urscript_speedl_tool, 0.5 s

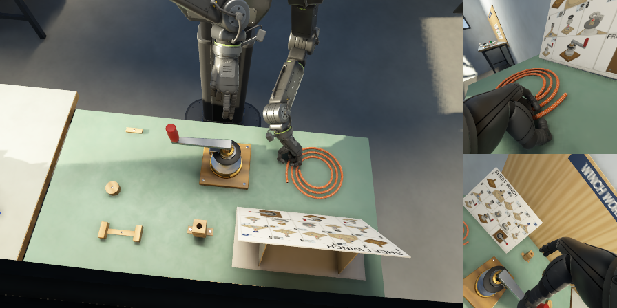R 18 665 455, -7 100 1, 1 1 -100, 81, tips 13 -10 103, 20 89 104, 6 89 105, -8 33 56, -18 32 51. L 243 1036 429, -17 89 -43, -93 0 37, 9, tips 14 -24 90, 15 -54 91, 6 -37 62, -9 -33 55, -18 -33 50. Camera 1819, 4 91 41, 100 -4 0

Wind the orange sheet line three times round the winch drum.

speedl(in_tool([-0.001, 0.000, 0.000, 0.00, 0.00, 0.00]), a=5) # right
rq_move(0) # right
set_thumb([0.000, 0.000, 0.000]) # right
set_index([0.000, 0.000, 0.000]) # right
set_middle([0.000, 0.000, 0.000]) # right
set_ring([0.000, 0.000, 0.000]) # right
set_little([0.000, 0.000, 0.000]) # right
speedl(in_tool([-0.002, 0.001, 0.004, 0.00, 0.00, 0.00]), a=5) # left
rq_move(225) # left
set_thumb([0.000, 0.000, 0.000]) # left
set_index([-0.002, -0.002, 0.003]) # left
set_middle([0.000, 0.000, 0.000]) # left
set_ring([0.002, 0.000, 0.000]) # left
set_little([0.000, 0.000, 0.000]) # left
